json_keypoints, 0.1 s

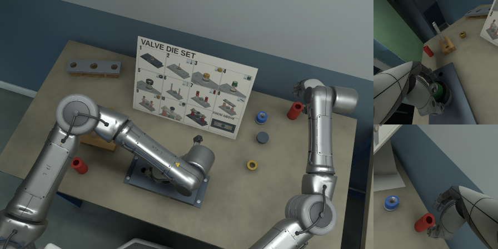R 824 -450 110, 0 0 -100, 90 44 0, 49, tips 13 18 134, 26 83 136, 7 83 135, -11 43 71. L 450 -48 74, -1 0 -100, 20 -98 0, 52, tips 13 -16 134, 25 -85 136, 6 -84 135, -12 -46 60. Base. Camera 174 -203 1157, 40 11 -91, 26 -97 -1
{"right": {"points": [824.2, -450.0, 229.9, 793.3, -465.1, 109.9, 855.1, -434.3, 110.0], "thumb": [13.3, 18.1, 133.9], "index": [25.7, 83.2, 135.6], "middle": [6.8, 83.4, 135.5], "ring": [-11.0, 43.5, 71.5]}, "left": {"points": [451.4, -47.8, 194.0, 457.2, -83.4, 74.0, 443.0, -12.4, 74.1], "thumb": [12.9, -16.1, 134.1], "index": [25.4, -85.4, 135.7], "middle": [6.3, -84.0, 135.5], "ring": [-11.5, -46.2, 60.3]}, "base": [0.0, 0.0, 0.000]}

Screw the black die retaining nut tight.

{"right": {"points": [825.9, -449.5, 228.2, 794.9, -464.6, 108.2, 856.6, -434.0, 108.2], "thumb": [13.4, 17.8, 133.9], "index": [25.7, 83.4, 135.6], "middle": [6.8, 83.5, 135.5], "ring": [-11.0, 43.3, 70.9]}, "left": {"points": [453.9, -48.6, 194.1, 458.8, -84.0, 74.0, 448.3, -12.5, 74.3], "thumb": [12.9, -16.1, 133.1], "index": [25.2, -86.5, 135.6], "middle": [6.3, -85.0, 135.5], "ring": [-10.5, -46.2, 60.3]}, "base": [0.1, 0.0, -0.001]}
